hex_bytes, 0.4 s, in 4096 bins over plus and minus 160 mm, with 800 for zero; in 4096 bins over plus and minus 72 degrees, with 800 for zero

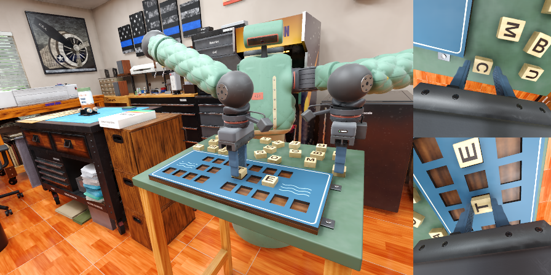R 62 257 513, -1 100 0, -58 0 -81, 35. L 328 267 506, 0 100 0, 56 0 83, 46. Base. Camera 297, -3 30 95, 100 10 0

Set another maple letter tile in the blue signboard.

7FB7FF85D8088118018B98028058568057F6800C81800800800
